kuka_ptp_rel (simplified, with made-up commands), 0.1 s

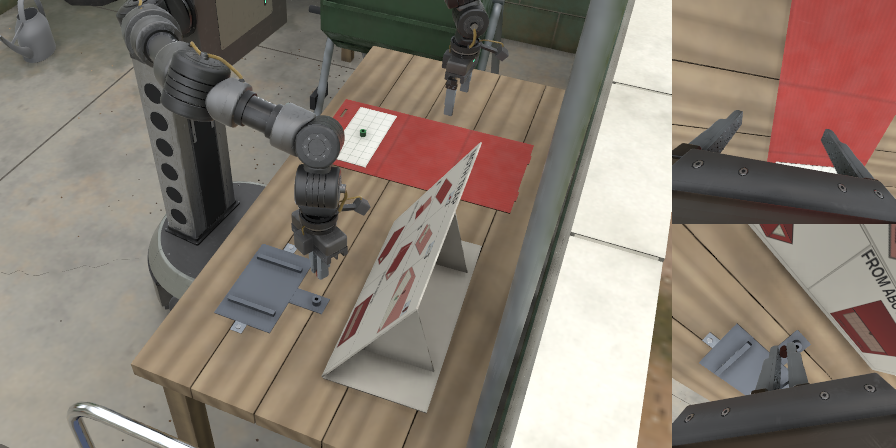R joints 107 38 -128 61 -72 24 45, 616 -473 870, 1 -1 -100, 92 -39 1, 11. L joints 105 12 -114 68 -74 23 151, 630 151 893, 1 -5 -100, 7 -100 5, 110. Torso joints 638. Base. Camera 1082 -1236 1872, -35 62 -70, 87 50 1

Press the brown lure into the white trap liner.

R: PTP_REL {A1 -0.05, A2 0.27, A3 2.30, A4 5.01, A5 -0.55, A6 -2.21, A7 4.62}
R: GRIP(0.2)
L: PTP_REL {A1 0.01, A2 0.05, A3 0.03, A4 0.09, A5 0.00, A6 -0.03, A7 0.04}
